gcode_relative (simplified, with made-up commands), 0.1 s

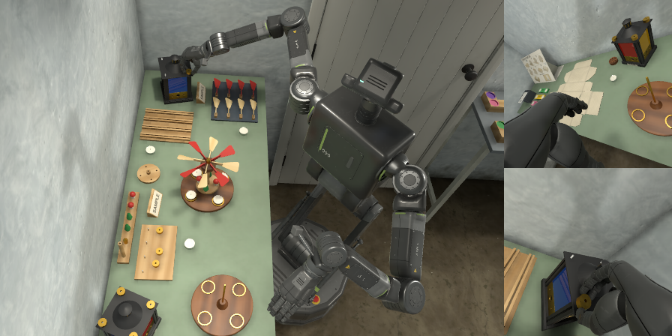R 71 -778 177, 5 -11 -99, 45 -89 12, 20, tips 15 29 124, 24 64 126, 6 63 125, -10 40 66, -21 39 59. L 482 203 287, 0 0 -100, -100 0 0, 96, tips 15 12 123, 21 -106 124, 4 -106 125, -13 -107 122, -28 -104 102. Base. Camera 939 374 1521, -45 -37 -81, -74 67 10

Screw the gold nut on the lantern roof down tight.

T1 G91 G1 X0.3 Y-0.2 Z0.3 A0.0 B0.0 C0.0 S0.9
T1 M100 (thumb) 1.2 11.6 -4.4
T1 M100 (index) -0.5 -5.3 -2.3
T1 M100 (middle) -0.5 -5.3 -2.4
T1 M100 (ring) -0.1 -0.1 -1.5
T1 M100 (little) 0.3 0.0 -2.2
